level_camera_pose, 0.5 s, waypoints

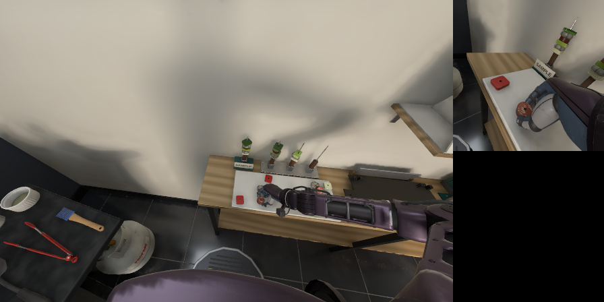R 143 624 232, -33 94 -11, -37 -2 93, 15, tips 13 21 104, 13 59 105, 5 36 60, -8 34 54, -18 33 48. Base. Head 8 52. Camera 650, 0 79 62, 100 0 0
R536656308467594489463498593015t500500500i500500500m500500500r500500500l500500500 B500500500 E500500

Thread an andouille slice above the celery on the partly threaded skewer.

R539646310466594491469498595000t500509498i501491498m500500495r500500496l500500497
